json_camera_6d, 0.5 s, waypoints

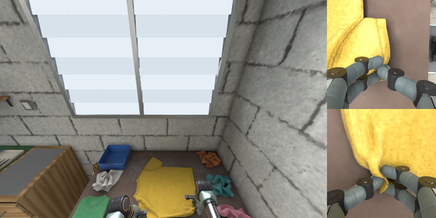R 204 616 682, -3 88 47, 0 -47 88, 0, tips 0 -6 141, 12 7 144, -12 5 143. L -112 630 595, 38 82 43, 0 47 -88, 0, tips 0 3 141, 12 -5 145, -12 -7 145. Base. Head 0 28. Camera 880, 0 -88 -47
{"right": {"position": [0.204, 0.616, 0.682], "rotation": [-1.000, -0.026, -0.010, 0.004, -0.470, 0.883], "gripper": 0.000, "thumb": [0.000, -0.006, 0.141], "index": [0.012, 0.007, 0.144], "middle": [-0.012, 0.005, 0.143]}, "left": {"position": [-0.112, 0.630, 0.595], "rotation": [0.925, -0.334, -0.179, -0.003, 0.466, -0.885], "gripper": 0.000, "thumb": [0.000, 0.003, 0.141], "index": [0.012, -0.005, 0.145], "middle": [-0.012, -0.007, 0.145]}, "base": [0.000, 0.000, 0.000], "head": [0.001, 0.487]}

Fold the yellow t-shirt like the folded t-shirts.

{"right": {"position": [0.204, 0.597, 0.690], "rotation": [-0.999, -0.041, -0.020, -0.007, -0.304, 0.953], "gripper": 0.000, "thumb": [0.000, 0.016, 0.128], "index": [0.012, -0.011, 0.135], "middle": [-0.012, -0.012, 0.134]}, "left": {"position": [-0.104, 0.600, 0.619], "rotation": [0.915, -0.359, -0.184, -0.011, 0.434, -0.901], "gripper": 0.000, "thumb": [0.000, -0.018, 0.128], "index": [0.012, 0.014, 0.134], "middle": [-0.012, 0.014, 0.134]}, "base": [0.000, 0.000, 0.000], "head": [0.001, 0.490]}
